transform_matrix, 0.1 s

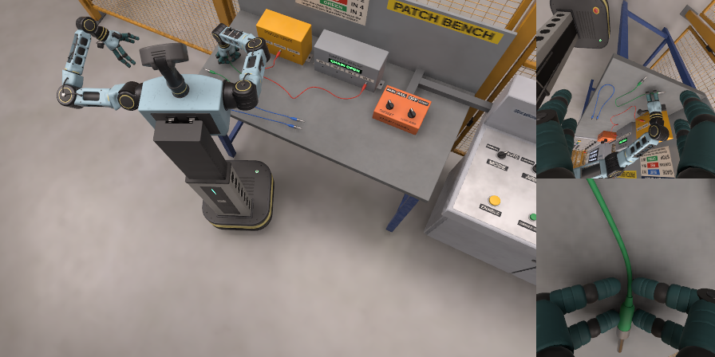R 529 -43 893, 0 1 -100, -39 92 1, 9, tips 19 -12 109, 19 13 109, -19 14 109, -19 -14 109. L 365 333 1203, 2 -52 -85, 100 4 0, 112, tips 19 66 131, 19 -66 131, -19 -66 131, -19 66 131. Base. Camera -737 -539 2659, 32 13 -94, 6 -99 -12
right matrix: -0.919 -0.394 0.003 0.529 -0.394 0.919 0.008 -0.043 -0.006 0.006 -1.000 0.893; gripper: 0.009; thumb: 0.019 -0.012 0.109; index: 0.019 0.013 0.109; middle: -0.019 0.014 0.109; ring: -0.019 -0.014 0.109
left matrix: -0.039 0.999 0.021 0.365 0.851 0.044 -0.523 0.333 -0.523 -0.002 -0.852 1.203; gripper: 0.112; thumb: 0.019 0.066 0.131; index: 0.019 -0.066 0.131; middle: -0.019 -0.066 0.131; ring: -0.019 0.066 0.131
base: 0.000 0.000 0.000

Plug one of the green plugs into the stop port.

right gripper: 0.000; thumb: 0.019 -0.007 0.109; index: 0.019 0.008 0.109; middle: -0.019 0.015 0.109; ring: -0.019 -0.015 0.109
left matrix: -0.039 0.999 0.021 0.365 0.851 0.044 -0.523 0.332 -0.523 -0.002 -0.852 1.203
